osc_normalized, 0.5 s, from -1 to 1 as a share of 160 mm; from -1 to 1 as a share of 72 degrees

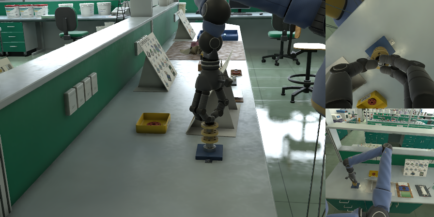R 584 -26 124, -1 1 -100, 84 54 0, 3, tips 0 -16 157, 15 8 159, -15 11 161. Camera 898 1280 590, -11 -95 -30, -99 12 -3

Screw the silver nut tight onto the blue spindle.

[-0.004, -0.003, 0.008, -0.001, 0.003, -0.108, 0.86, 0.000, -0.049, 0.005, 0.000, 0.038, 0.008, 0.000, 0.069, 0.022]
